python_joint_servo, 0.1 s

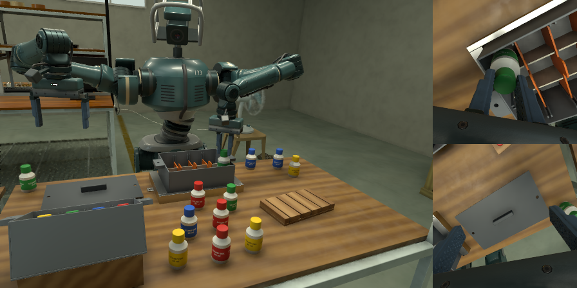R joints 144 74 -128 104 -74 102 -137, 388 -412 275, 0 -1 -100, -29 -96 1, 110. L joints 111 29 -111 115 -77 74 40, 379 82 149, 0 1 -100, -65 -76 -1, 27. Torso joints 409. Base. Camera 1243 -317 492, -87 37 -32, 37 93 6
right.servo_j([2.518, 1.297, -2.233, 1.811, -1.295, 1.777, -2.390])
right.gripper.move(0.110)
left.servo_j([1.937, 0.501, -1.933, 2.003, -1.343, 1.293, 0.705])
left.gripper.move(0.027)
torso.move(0.409)
base.move(0.000, 0.000, 0.000)

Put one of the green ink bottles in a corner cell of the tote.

right.servo_j([2.520, 1.297, -2.233, 1.811, -1.295, 1.778, -2.390])
left.servo_j([1.885, 0.481, -1.995, 2.003, -1.420, 1.222, 0.729])
left.gripper.move(0.021)
